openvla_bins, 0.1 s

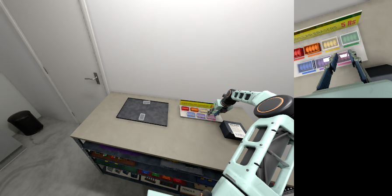R 561 135 839, 7 54 84, 98 12 -16, 42. Base. Camera 665, 0 -80 -60

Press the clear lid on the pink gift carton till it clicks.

128 121 123 128 128 128 77 128 128 128
